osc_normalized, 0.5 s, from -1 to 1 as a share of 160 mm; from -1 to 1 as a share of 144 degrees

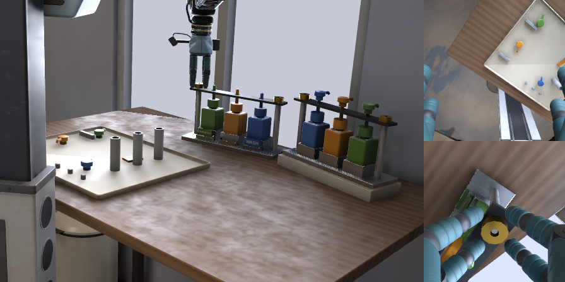R 604 -298 166, 0 0 -100, 99 15 0, 19, tips 19 -18 131, 19 18 131, -19 18 131, -19 -18 131. L 472 145 452, 0 0 -100, 0 -100 0, 112, tips 19 66 131, 19 -66 131, -19 -66 131, -19 66 131. Base. Camera -1075 -464 478, 96 7 -28, 9 -99 6

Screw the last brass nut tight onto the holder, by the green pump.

[0.000, 0.000, 0.000, 0.000, 0.000, 0.000, 0.95, 0.000, 0.056, 0.000, 0.000, -0.057, -0.001, 0.000, -0.068, -0.001, 0.000, 0.053, 0.000, 0.000, 0.000, 0.000, 0.000, 0.000, 0.000, -1.00, 0.000, 0.000, 0.000, 0.000, 0.000, 0.000, 0.000, 0.000, 0.000, 0.000, 0.000, 0.000, 0.000, 0.000, 0.000]
